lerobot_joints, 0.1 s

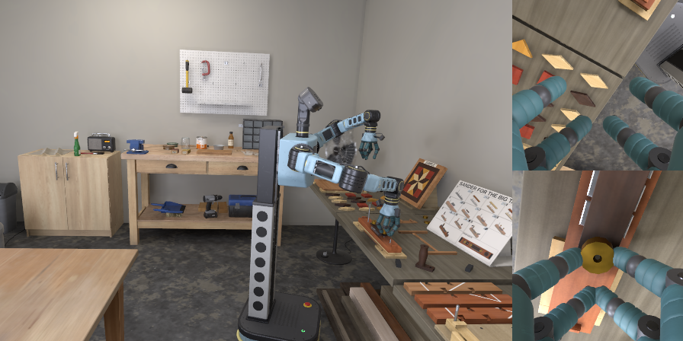R joints 82 40 -96 96 -97 80 -158, 483 -153 73, 0 0 -100, 82 58 0, 18, tips 18 -17 130, 19 17 131, -19 3 130, -19 -6 130. L joints 122 63 -92 113 114 -107 100, 393 251 347, 0 -1 -100, -69 -73 0, 48, tips 19 32 131, 19 -32 131, -19 -13 131, -19 12 131. Torso joints 679. Base. Camera 235 -1767 660, -22 95 -21, 97 23 4
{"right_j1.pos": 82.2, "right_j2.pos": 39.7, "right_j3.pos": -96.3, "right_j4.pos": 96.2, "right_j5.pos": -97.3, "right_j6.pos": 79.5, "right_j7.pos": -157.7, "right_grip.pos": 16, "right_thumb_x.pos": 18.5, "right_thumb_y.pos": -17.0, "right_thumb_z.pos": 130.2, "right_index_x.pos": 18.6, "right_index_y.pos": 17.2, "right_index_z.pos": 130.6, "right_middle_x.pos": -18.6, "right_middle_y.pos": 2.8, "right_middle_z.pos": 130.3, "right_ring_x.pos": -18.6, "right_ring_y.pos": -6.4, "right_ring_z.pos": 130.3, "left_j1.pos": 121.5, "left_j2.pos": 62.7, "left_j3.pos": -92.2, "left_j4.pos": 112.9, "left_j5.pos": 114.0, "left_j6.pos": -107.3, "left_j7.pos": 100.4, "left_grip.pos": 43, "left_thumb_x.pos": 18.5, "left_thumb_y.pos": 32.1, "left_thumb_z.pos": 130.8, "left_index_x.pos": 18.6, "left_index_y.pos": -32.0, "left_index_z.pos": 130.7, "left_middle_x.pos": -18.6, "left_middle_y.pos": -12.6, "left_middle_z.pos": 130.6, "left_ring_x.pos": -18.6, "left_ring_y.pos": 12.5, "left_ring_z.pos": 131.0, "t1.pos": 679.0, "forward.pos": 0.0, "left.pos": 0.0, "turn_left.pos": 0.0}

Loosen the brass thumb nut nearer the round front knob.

{"right_j1.pos": 82.3, "right_j2.pos": 39.6, "right_j3.pos": -96.3, "right_j4.pos": 96.1, "right_j5.pos": -97.3, "right_j6.pos": 79.6, "right_j7.pos": -157.9, "right_grip.pos": 9, "right_thumb_x.pos": 18.3, "right_thumb_y.pos": -18.1, "right_thumb_z.pos": 130.2, "right_index_x.pos": 18.6, "right_index_y.pos": 18.2, "right_index_z.pos": 130.7, "right_middle_x.pos": -18.6, "right_middle_y.pos": 3.9, "right_middle_z.pos": 130.4, "right_ring_x.pos": -18.6, "right_ring_y.pos": -7.5, "right_ring_z.pos": 130.3, "left_j1.pos": 121.5, "left_j2.pos": 62.7, "left_j3.pos": -92.2, "left_j4.pos": 112.9, "left_j5.pos": 114.1, "left_j6.pos": -107.3, "left_j7.pos": 100.4, "left_grip.pos": 43, "left_thumb_x.pos": 18.5, "left_thumb_y.pos": 32.1, "left_thumb_z.pos": 130.6, "left_index_x.pos": 18.6, "left_index_y.pos": -32.2, "left_index_z.pos": 130.8, "left_middle_x.pos": -18.6, "left_middle_y.pos": -13.0, "left_middle_z.pos": 130.6, "left_ring_x.pos": -18.6, "left_ring_y.pos": 13.2, "left_ring_z.pos": 130.3, "t1.pos": 679.0, "forward.pos": 0.0, "left.pos": 0.0, "turn_left.pos": 0.0}
